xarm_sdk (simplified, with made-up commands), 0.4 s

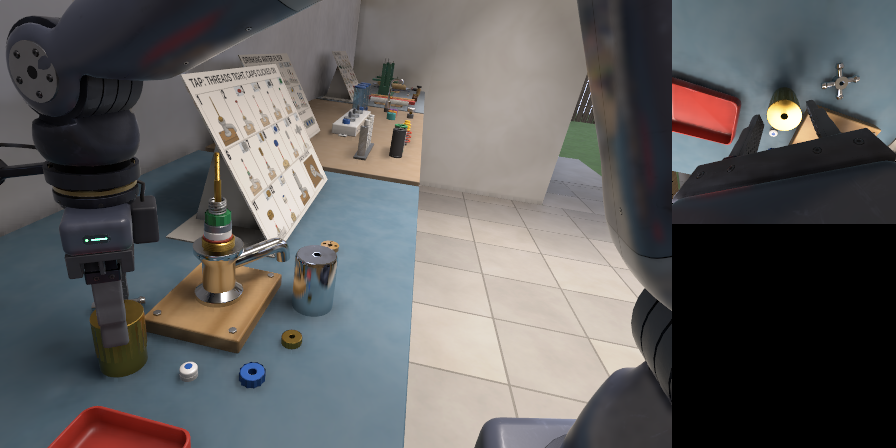R 524 -167 928, -1 0 -100, 36 -93 0, 64. Camera 353 172 1194, -10 -90 -42, -99 6 11
arm.set_servo_cartesian([523.8, -166.9, 928.0, -179.8, 0.3, 21.2])
arm.set_gripper_position(495)

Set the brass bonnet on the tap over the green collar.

arm.set_servo_cartesian([523.9, -167.0, 909.1, -179.8, 0.2, 21.2])
